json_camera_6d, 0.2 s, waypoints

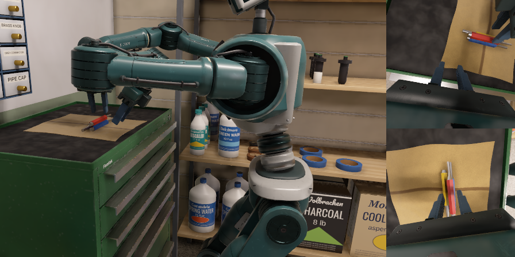R -316 -66 1111, -2 86 52, 100 6 -6, 30. L -222 -30 989, -56 76 33, 22 -25 94, 30. Base. Camera 1265, 3 -96 -26
{"right": {"position": [-0.316, -0.066, 1.111], "rotation": [0.085, -0.514, 0.854, 0.996, 0.058, -0.064], "gripper": 0.030}, "left": {"position": [-0.222, -0.030, 0.989], "rotation": [-0.798, -0.602, 0.023, 0.215, -0.249, 0.944], "gripper": 0.030}, "base": [0.000, 0.000, 0.000]}

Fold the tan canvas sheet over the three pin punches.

{"right": {"position": [-0.305, -0.081, 1.133], "rotation": [-0.153, -0.540, 0.828, 0.983, 0.000, 0.182], "gripper": 0.030}, "left": {"position": [-0.222, -0.030, 0.990], "rotation": [-0.798, -0.602, 0.024, 0.215, -0.249, 0.944], "gripper": 0.030}, "base": [0.000, 0.000, 0.000]}
